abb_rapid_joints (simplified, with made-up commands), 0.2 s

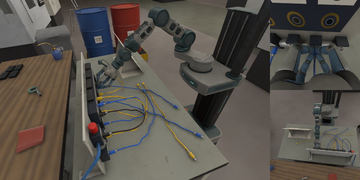R joints 69 -75 46 89 1 -3 136, 751 -92 98, 74 6 -67, -41 -75 -52, 16, tips 0 -16 155, 15 0 155, 0 19 156, -18 0 156. Torso joints 584. Base. Camera 693 653 632, -18 -74 -65, -96 28 -6
MoveAbsJ [68.8,-75.1,45.9,89.3,1.2,-3.3,135.9], v10, fine, tool0;
g_MoveTo 16.1;
Set_thumb [0.0,-16.4,155.0];
Set_index [14.5,0.0,155.1];
Set_middle [0.0,18.7,156.1];
Set_ring [-17.8,0.0,156.3];
Set_torso [583.7];
Set_base [0.0,0.0,0.0];

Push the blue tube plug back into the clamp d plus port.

MoveAbsJ [69.1,-75.5,45.8,89.8,1.3,-3.9,136.0], v20, fine, tool0;
g_MoveTo 36.5;
Set_thumb [0.0,-27.4,158.0];
Set_index [26.6,0.0,157.6];
Set_middle [0.0,28.6,157.0];
Set_ring [-30.8,0.0,157.3];
Set_base [0.1,0.0,0.0];
